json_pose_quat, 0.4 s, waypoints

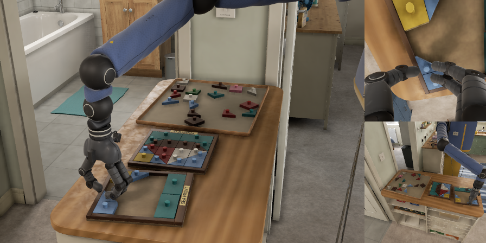R 846 139 33, 1 0 -100, -93 36 -1, 24, tips 0 -24 159, 15 22 160, -15 23 160. Base. Camera 439 1244 777, 15 -90 -42, -99 -16 -2
{"arm": {"position": [0.846, 0.139, 0.033], "rotation": [0.006, -0.564, 0.826, -0.002], "gripper": 0.024, "thumb": [0.000, -0.024, 0.159], "index": [0.015, 0.022, 0.160], "middle": [-0.015, 0.023, 0.160]}, "base": [0.000, 0.000, 0.000]}

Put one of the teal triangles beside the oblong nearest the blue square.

{"arm": {"position": [0.822, 0.096, 0.058], "rotation": [0.003, -0.570, 0.822, -0.002], "gripper": 0.023, "thumb": [0.000, -0.023, 0.159], "middle": [-0.015, 0.022, 0.160]}, "base": [0.000, 0.001, 0.000]}
